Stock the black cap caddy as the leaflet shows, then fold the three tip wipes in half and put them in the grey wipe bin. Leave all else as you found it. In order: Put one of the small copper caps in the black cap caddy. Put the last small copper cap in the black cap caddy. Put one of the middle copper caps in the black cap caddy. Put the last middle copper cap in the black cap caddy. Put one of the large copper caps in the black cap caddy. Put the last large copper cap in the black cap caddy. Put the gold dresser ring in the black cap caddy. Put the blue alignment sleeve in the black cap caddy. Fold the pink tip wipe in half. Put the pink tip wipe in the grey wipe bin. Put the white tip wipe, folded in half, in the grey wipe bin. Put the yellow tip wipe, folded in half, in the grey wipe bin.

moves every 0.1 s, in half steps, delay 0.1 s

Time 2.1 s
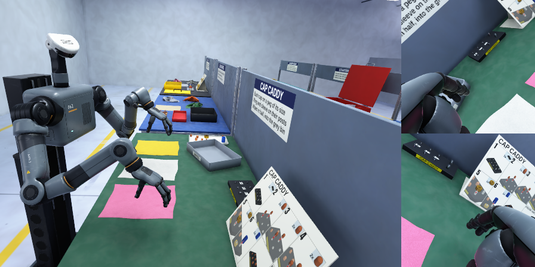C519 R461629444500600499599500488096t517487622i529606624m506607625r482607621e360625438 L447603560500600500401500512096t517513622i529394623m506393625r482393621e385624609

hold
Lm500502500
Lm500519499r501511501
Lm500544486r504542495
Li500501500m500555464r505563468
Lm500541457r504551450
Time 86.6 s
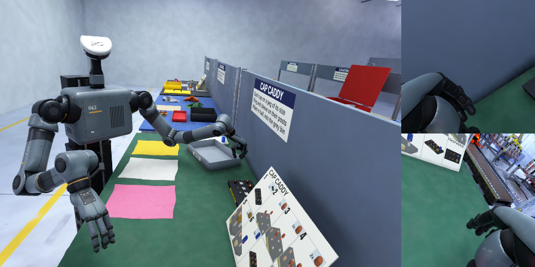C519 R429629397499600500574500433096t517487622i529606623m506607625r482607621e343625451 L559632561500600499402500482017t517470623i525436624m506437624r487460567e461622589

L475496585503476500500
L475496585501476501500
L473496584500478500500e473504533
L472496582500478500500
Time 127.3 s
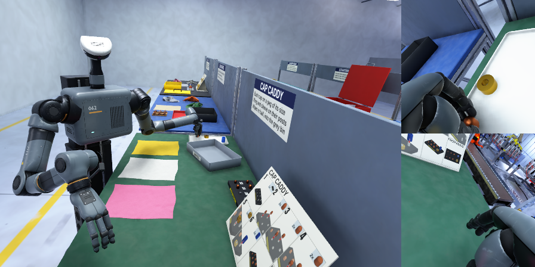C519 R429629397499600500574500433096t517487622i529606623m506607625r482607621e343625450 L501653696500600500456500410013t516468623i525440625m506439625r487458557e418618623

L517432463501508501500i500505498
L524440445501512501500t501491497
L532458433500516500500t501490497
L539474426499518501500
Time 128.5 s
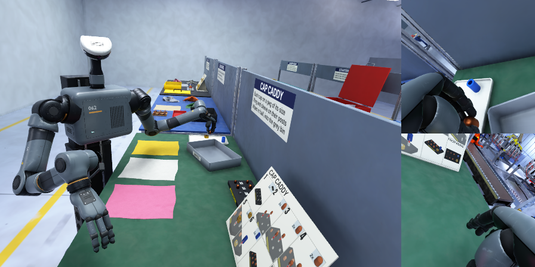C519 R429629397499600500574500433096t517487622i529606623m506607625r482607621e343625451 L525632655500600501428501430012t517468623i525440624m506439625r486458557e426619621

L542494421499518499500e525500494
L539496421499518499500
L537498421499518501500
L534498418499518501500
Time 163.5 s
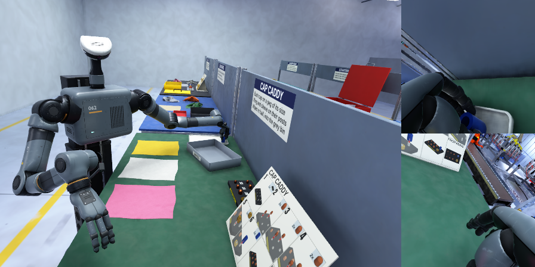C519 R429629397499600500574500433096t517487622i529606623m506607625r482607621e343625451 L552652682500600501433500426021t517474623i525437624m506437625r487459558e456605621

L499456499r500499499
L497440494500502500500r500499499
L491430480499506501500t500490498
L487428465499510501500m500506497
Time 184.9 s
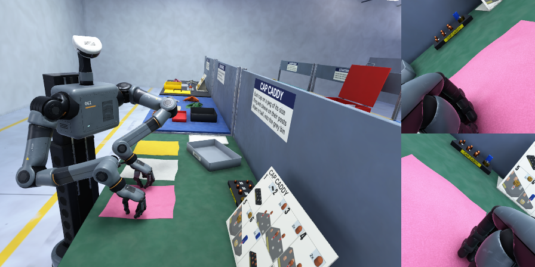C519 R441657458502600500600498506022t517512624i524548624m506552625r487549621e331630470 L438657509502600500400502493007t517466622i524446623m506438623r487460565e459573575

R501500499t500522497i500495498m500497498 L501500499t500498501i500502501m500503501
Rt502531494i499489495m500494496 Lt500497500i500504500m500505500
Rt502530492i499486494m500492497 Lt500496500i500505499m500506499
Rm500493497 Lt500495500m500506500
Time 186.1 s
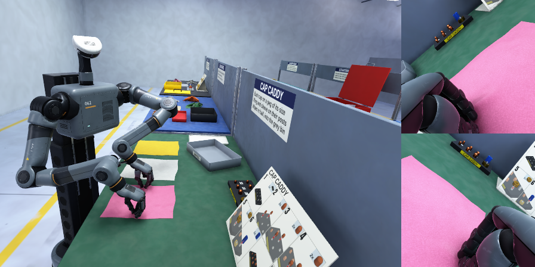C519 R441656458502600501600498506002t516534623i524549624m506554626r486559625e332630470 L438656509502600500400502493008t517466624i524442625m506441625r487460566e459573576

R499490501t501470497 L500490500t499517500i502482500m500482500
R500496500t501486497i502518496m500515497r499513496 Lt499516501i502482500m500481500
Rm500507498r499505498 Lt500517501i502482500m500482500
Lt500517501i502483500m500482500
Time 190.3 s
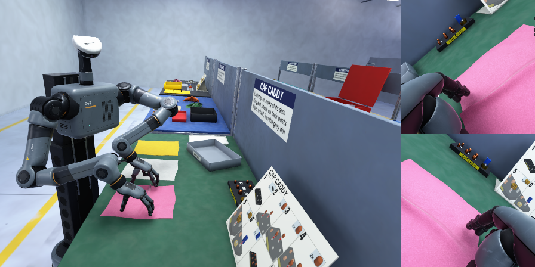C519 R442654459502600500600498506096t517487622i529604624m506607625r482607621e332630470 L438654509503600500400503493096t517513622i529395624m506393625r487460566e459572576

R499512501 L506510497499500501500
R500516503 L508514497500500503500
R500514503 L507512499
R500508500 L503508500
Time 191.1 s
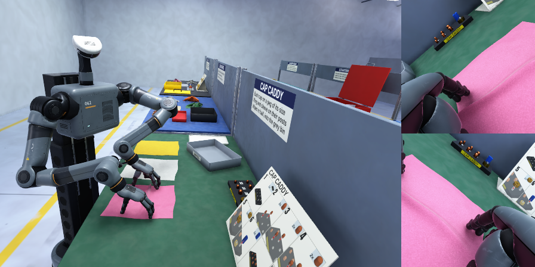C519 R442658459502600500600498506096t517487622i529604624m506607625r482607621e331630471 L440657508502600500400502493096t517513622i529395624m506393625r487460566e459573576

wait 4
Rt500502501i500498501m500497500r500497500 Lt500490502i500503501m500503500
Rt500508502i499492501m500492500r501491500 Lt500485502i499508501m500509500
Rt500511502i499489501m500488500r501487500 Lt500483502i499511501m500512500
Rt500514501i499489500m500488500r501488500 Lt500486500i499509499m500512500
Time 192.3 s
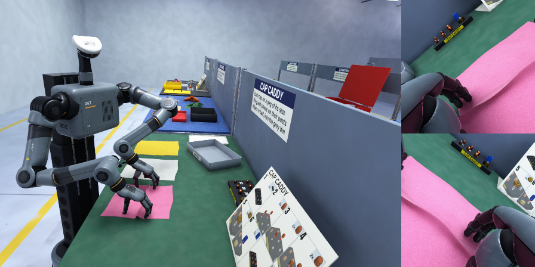C519 R441657459502600500600498506072t516499625i527587625m506588625r484586621e332630471 L439657508502600500400502493067t516493623i528410625m506409625r487460566e459573576

Rt501506501i500495500m500498500r500495500 Lt501490500i500499500m500498500r500500499
Rt501508501i500496500m500498500 Lt501487500i500499500m500500499r500500497
Rt501508500 Li500502500m500502500
Rt500497499i500499500r500501500 Lr500500497
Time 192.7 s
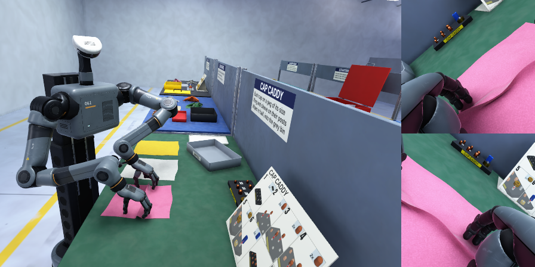C519 R441657459502600500600498506065t517501625i527580625m506583625r485579621e332630471 L439657508501600500400501493059t516487624i527413625m506412624r487460565e459573576

Rt500501499i500501500m500498500 Lt501492499i500503500m500502500r500500497
Rt500507499 Lt501492499i500503500m500502500r500500497
Rt500510500 Li500503500m500503500r500500497
Rt500512500 Lt501493499i500503500m500503500r500500497
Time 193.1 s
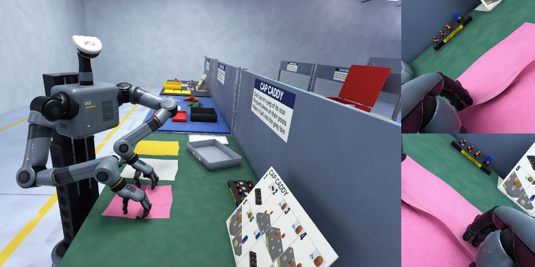C519 R441657459502600500600498506062t517501624i526579625m506581625r484580621e332630471 L439657508501600500400501493049t516481623i527416625m506414624r487460561e459573576

Rt500504501i500496500m500497500r500495500
Rt501507500i499493499m500495499r501492500 Lt500497500r500499499
Rt501507500i499493499r501492500 Lt500499500r500498500
Lr500499502
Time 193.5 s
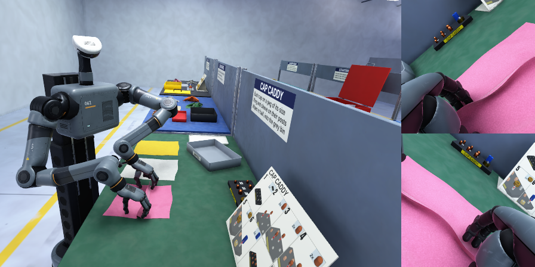C519 R441657459502600500600498506054t516507624i526576625m506578625r485576621e332630471 L439657508502600500400502493043t517477623i527419625m506417624r487460558e459573576

Rt501508500i500497500m500497500r500497500 Lt500500501r500500503
Ri500497500m500497500r500497500 Lt500501500r500501503
Rt500505500r500497500 Lr500501503
Rm500498500r500497500
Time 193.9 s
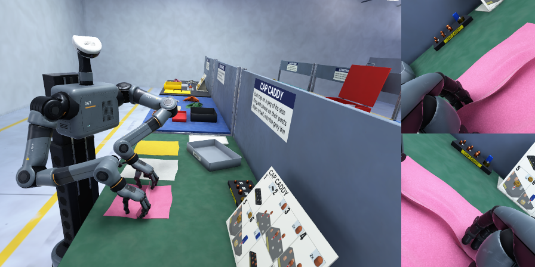C519 R441657459501600500600499506046t517510624i526571624m506574624r485570621e332630470 L440657508502600500400502493043t517477623i527419625m506417624r487459561e459573576

Rt500503500r500497500 Lr500500502
Ri500500501 Lr500500502
hold
Rt500504499i500499500m500499500r500499500 Lt500499500m500501500
Rt501509499i500496499m500497500r500499500 Lt500495500i500502500m500503500r500500499
Rt501512499i500495499m500496500r500498500 Lt501492499i500504500m500504500r500500497
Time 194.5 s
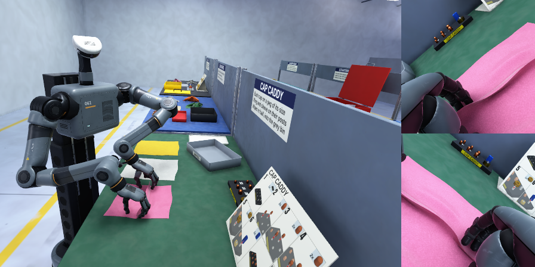C519 R441657459501600500600499506045t517510624i526569625m506572624r486566621e332630470 L440657508502600500400502493043t517478623i527419625m506417624r487460565e459573576

Rt501511500i500495500m500496500r500498500
Rt500510500i500496500m500496500r500497500 Lt501492499i500503500m500503500r500500497
Rt500509500i500496500m500496500r500496500 Lt500494499i500504499m500503499r500500497
Rt500509499i500495499m500496500r500496500 Lm500503499
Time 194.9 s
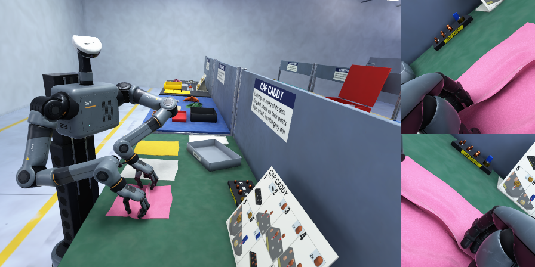C519 R441657459502600500600498506032t517517624i525564624m506567624r486563621e332630471 L440657508502600500400502493033t518471622i526422625m506421624r487460562e459573576

Rt501509498i500495499m500495499r500496500 Lt500497500i500504500m500503500r500499497
Rt501509499i500496500r500496500 Li500503500m500503500
Rt501507499i500497500m500496500r500496500 Lt500498500r500499498
Ri500497500m500497500 Lt500497500i500504500m500503500r500499499
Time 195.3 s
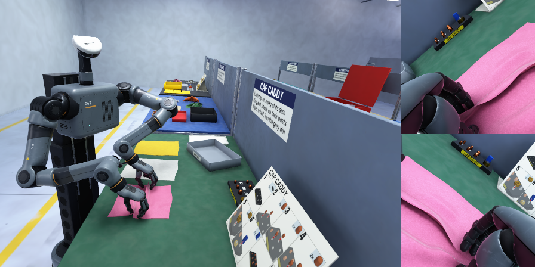C519 R442657459502600501600498506019t517525623i525558623m506562623r486558621e332630471 L440657508502600500400502493025t518467622i526425624m506424624r487459558e459573576

Rt500505499i500496499m500496500r500497500 Lr500499499
Rt500504500m500496500r500497500 Li500504500m500502500r500499499
Rt500504500i500497500m500496500r500497500 Lt500498499i500505499m500502500
Rt500504500i500497500r500497500 Lt500498499m500502500
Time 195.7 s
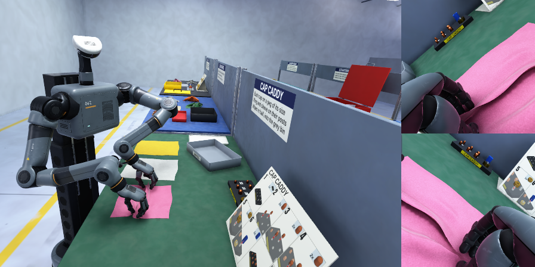C519 R442657459502600500600498506011t518530622i524555623m506559624r487555621e332630471 L440657508502600500400502493021t518464622i526426625m506427624r486458557e459573576

Rt500505499i500496500m500496499r500497500 Lm500502500
Rt500505499i500496499m500495499r500497500 Lt500499500i500503500
Ri500496499r500497500
Rt500504499i500497499m500496499 Lt500499500
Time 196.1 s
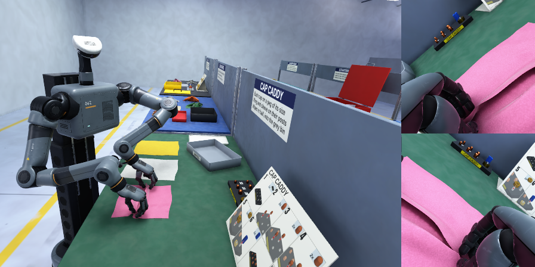C519 R442657459502600500600498506005t517533622i524552623m506556624r487551621e332630471 L440657508502600500400502493017t518462621i526429624m506429624r486457556e459573576

Ri500497499m500496499r500498500 Lt500499500i500503500m500501500
Rm500495499
Rt500505499 Lt500499500i500504499m500502500
Ri500497500 Lt500498500
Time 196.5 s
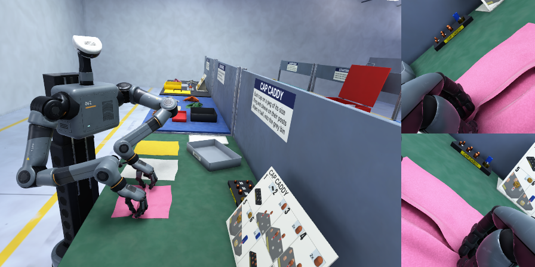C519 R442657459502600500600498506004t517533622i524551623m506556625r487548621e332630471 L440657508502600500400502493015t518461621i526430625m506430624r486457556e459573576

Rr500499500
Rt500504499i500497500m500495499
Rt500504499 Li500502500m500501500
Ri500497499m500494498 Lm500502500
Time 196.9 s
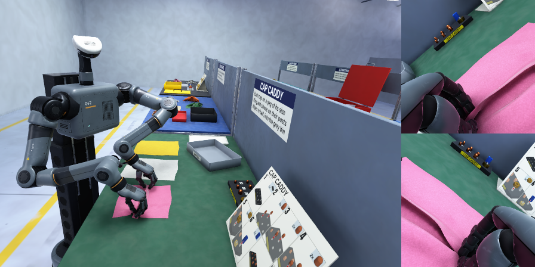C519 R442657459502600500600498506000t517536622i524548623m506554625r487548621e332630471 L440657508502600500400502493011t518459621i525433624m506431624r486457556e459573576

Lt500499500i500502500
Rt501504499
Ri500497499 Li500502500
Lt500499500i500502500m500502500
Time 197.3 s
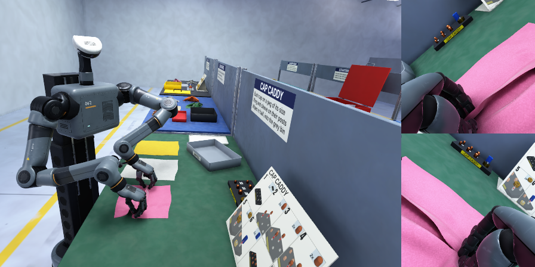C519 R442657459502600500600498506000t517537622i524548623m506550623r487547621e332630471 L440657508502600500400502493009t518459621i525434624m506432624r486457556e459573576

Rm500498500
Lt500498500i500502500
Li500503500
Ri500497499 Lm500502499
Lt500498499
Li500503499m500502499
hold
Lm500501500
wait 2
Rt501509498i499494498m500497499 Lt500494498i500504499m500503499r500500501
Rt502514496i499491497m500496498 Lt501490496i499507498m500506498
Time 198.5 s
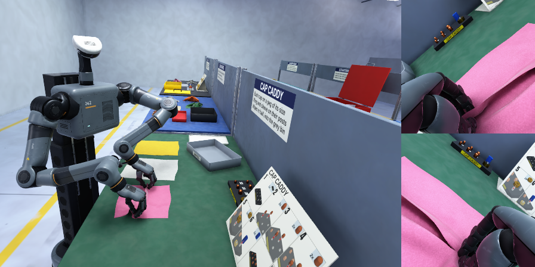C519 R442657459502600500600498506000t517537622i524548624m506549624r487547621e332630471 L440657508502600500400502493004t518456621i525436624m506435623r486457556e459573576

Rt502514495i499491496m500495498 Lt501490496
Rt502515494i499489495m500496498
R500500500i499489495m500496499 L499500501r500500499
R500496500t503514495 L499496501
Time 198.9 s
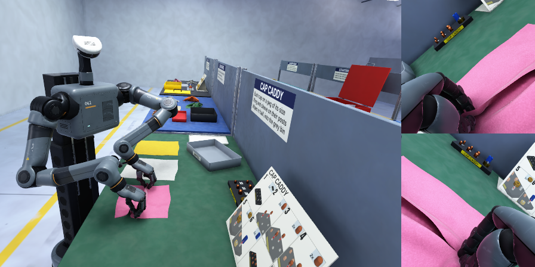C519 R442657459502600501600498506000t516539622i524548624m506547623r487547621e331630471 L440657508502600500400502493000t518453620i525437624m506437623r486457557e459573576

R500490500 L500492500
R500486500 L500488500m500504499
R500482500 L500482500i499506498
R500480500 L500480500t501492497
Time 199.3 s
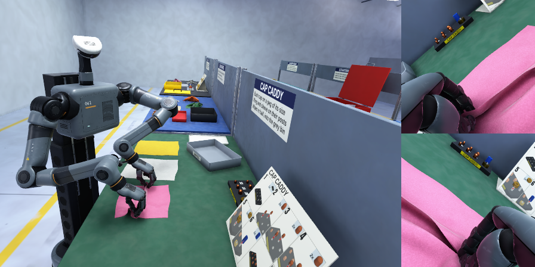C519 R441656459502600501600498506000t516540622i524548624m506546623r487547621e332630470 L440655508502600500400502493000t518453620i525437624m506438622r486457556e459573576

R500478500 L501478499e503482500
R500478500 L500478500
R500480500i499490495m500498498r500502500 L500480500i499507498m500504498
R500480500i499492496m500499498r500504500 L500482500
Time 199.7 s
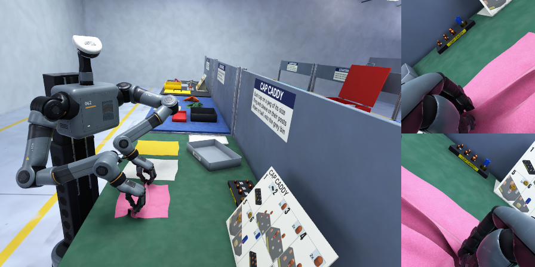C519 R441651459502600500600498506000t516540622i524548624m506546623r487547621e332629469 L440651508502600500400502493000t518452620i525437623m506438623r486457556e460569577

R500484500 L500484500
R500490500t502511496i499493497m500499499 L500488500
R500494500t501502500i500498499m500501501 L500494500
Rt500496501i500501500m500502501
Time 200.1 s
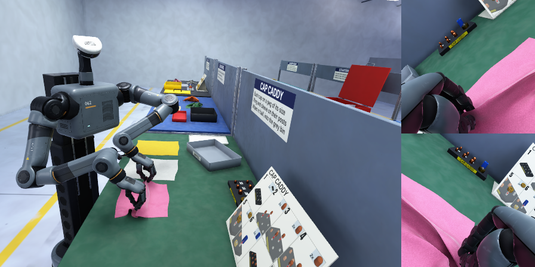C519 R441648459502600501600498506000t516541621i524549624m506548623r487551621e333629468 L440647508502600500400502493000t518452620i525437624m506438623r486457556e460568577

Rm500502501
hold
Lm500504499
Rt501496501i500505501m500505501r500505500 Lt500499499i500504499m500501500r500501502
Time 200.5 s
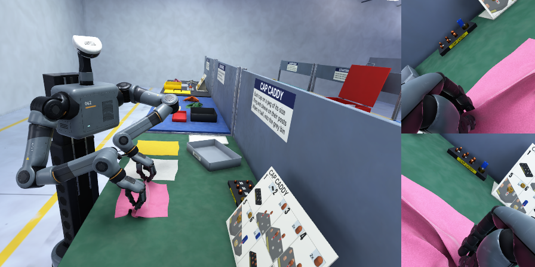C519 R441647459502600501600498506000t516537622i524550624m506550624r487551621e333629468 L440647508502600500400502493000t518452620i525437624m506438623r486457556e460568577

Rt501491501i501514502m500512501r499513501 Lt499513502i500497500m500496501r500501505
Rt500487501i502517501m500517501r498518501 Lt498523504i501493501m500492502r500502509
Rt500490500i501514500m500511499r499512500 Lt499523503i501492501r500501508
Ri501508499m500509499r499507499 Lt499514502
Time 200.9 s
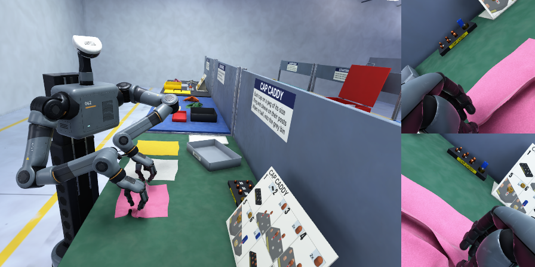C519 R441647459502600501600498506021t517527624i525564626m506564625r486566622e334629468 L440647508502600500400502493018t517468623i525433624m506433624r487459563e460568577

Lr500500502
Lt500501500
hold
hold
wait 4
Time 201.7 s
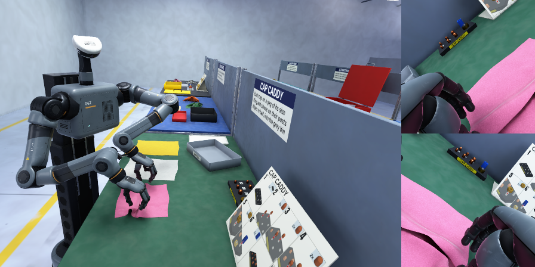C519 R441648459502600501600498506030t517524623i526570625m506570624r485570621e333629468 L440647508502600500400502493030t517476624i526430624m506430625r487459566e460568577

R504500501 L503496500
R510500504 L508494500
R518498507 L517492497499500501500
R527498507 L524490496
R533500510499500501500 L531494497
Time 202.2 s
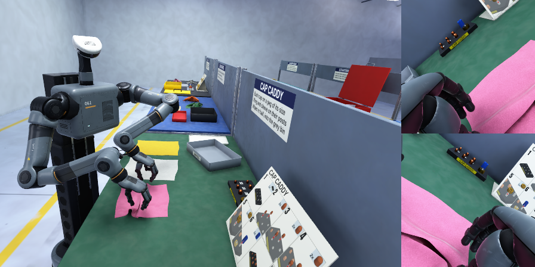C519 R444647460502600501600498506030t517524623i526570625m506570624r485570621e336629468 L441646508501600500400501493030t517476624i526430624m506430625r487459566e460567579

R537500511 L537500497
R540502511 L537506497
R538506510 L535512498e503492508
R538510510 L534516500
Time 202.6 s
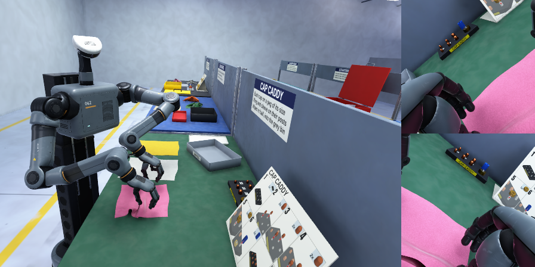C519 R452648462501600500600499506030t517524623i526570625m506570624r485570621e343628467 L449646507501600500400501493030t517476624i526430624m506430625r487459566e461566582

R537514508 L533520498
R531520508 L524528499
R523528508 L516532499
R514530506 L510532499
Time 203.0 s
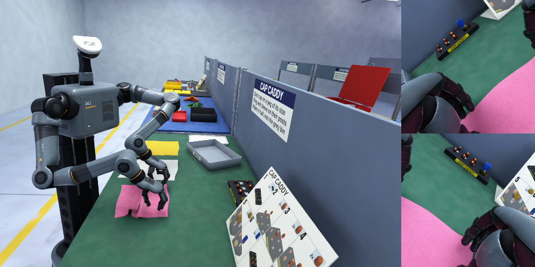C519 R460651464501600500600499506030t517524623i526570625m506570624r485570621e350628468 L456651506501600500400501493030t517476624i526430624m506430625r487459566e461567583

R506528503 L504528499
R500520503 L501520499
R499512501 L500512500
R500506500
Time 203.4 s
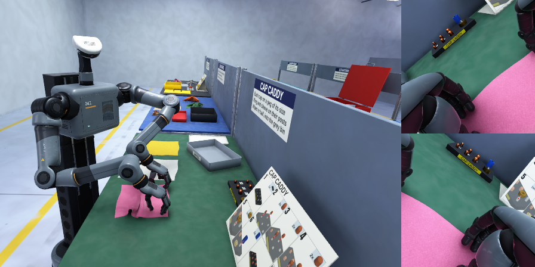C519 R462657465501600500600499506030t517524623i526570625m506570624r485570621e351629469 L457657506501600500400501493030t517476624i526430624m506430625r487459566e461570582

Lm500499500
hold
Rt500500501
L500504500
R508502500 L508504500
R518502501 L518504501i500501500
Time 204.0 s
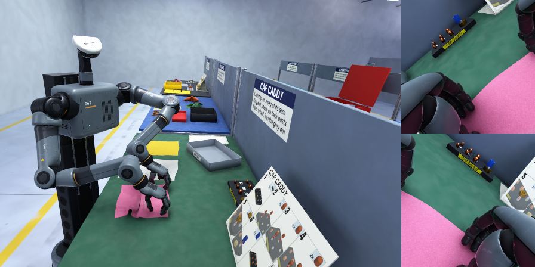C519 R461657465501600500600499506030t517524624i526570625m506570624r485570621e351629470 L457657506501600500400501493030t517476623i526430624m506430624r487459566e461571582

R524504501 L527504501
R524504501 L528504503i500500501e503488506
R524504501t501504499 L530504504t500497500i500499501e501490501
R524504501t501505499 L531504503t500496500i500498501m500499501e501496504
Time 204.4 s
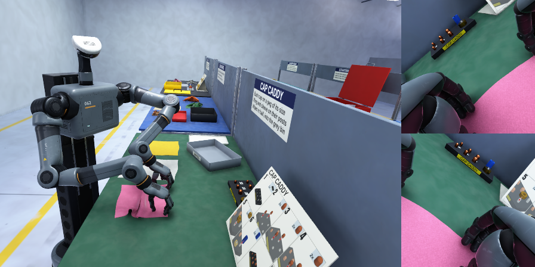C519 R465657465501600500600499506034t516520624i526570625m506570624r485570621e355628470 L461657506501600499400501494032t516479624i525432624m506430624r487459566e461569583

R524504501t501506499 L528504503i500496501
R524502501t501506499 L528504503t501495500
R524502501t501506499 L528504503t501495499i500495500m500498500
R524502501t501505499 L530504504
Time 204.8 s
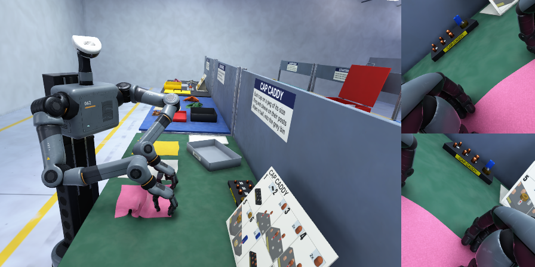C519 R470657465501600500600499506031t517523624i526570625m506570624r485570621e359627470 L467657506501600499400501494029t516477624i525433625m506431625r487459566e462568584

R524502501t500502500 L530504504i500495500
R524502501 L528504503
R523502500t500501500 L525504503t500499500i500496501
R523502500 L525504503t501500500m500498501
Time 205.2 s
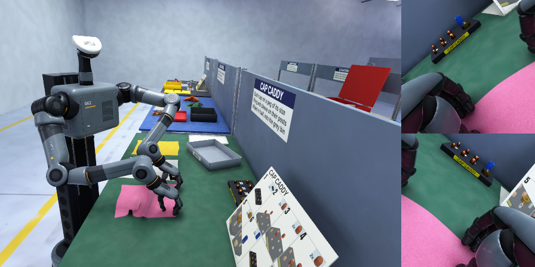C519 R475657466501600500600499506029t517524624i526570625m506570624r485570621e364625470 L472657507501600499400501493028t517474623i526430624m506430624r487459566e462568586

R524502501 L528504503t500501500
R524502501 L530504504
R523502500t500501500 L530504504
R524502501 L528504503i500496501
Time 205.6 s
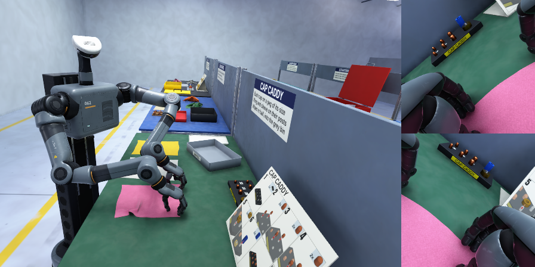C519 R480657466501600500600499506030t517524624i526570625m506570624r485570621e368624470 L477657507501600500400501494029t517476623i526430625m506430624r487459566e462568587

R523502503 L528504503
R521502501t499502499 L525504503e500494500
R514502500 L518504504
hold
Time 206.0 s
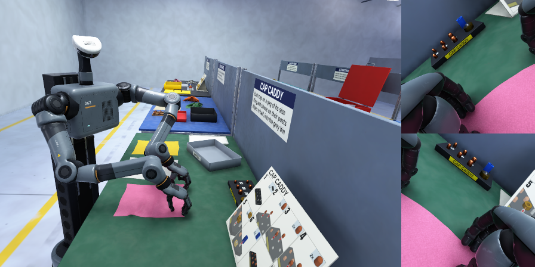C519 R484657466501600500600499506030t517524624i526570625m506570624r485570621e372621471 L482657507501600500400501493030t517476623i526430625m506430625r487459566e462567587

Rt500499500 Lt500501500
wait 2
Rt500499501
R501502499
Rt500498501
R501504499
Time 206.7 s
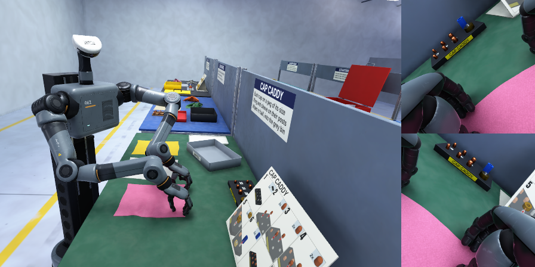C519 R485657466501600500600499506029t517525624i526570625m506570624r485570621e373621471 L483657507501600499400501494030t517477623i526430625m506430625r487459566e462567587

Rt500498500
Li500495500
Rt500498500
R500502500500498500500t500492500i501505500m500505500r500505500 L501502501t500505500i501490499m500492500
R500496500t500485500i501511500m500511500r499511500 L501496501t500511500i502484499m500485500
R499488499t500477499i501515500m500516500r499515500 L499488501t500516500i502478498m500478499
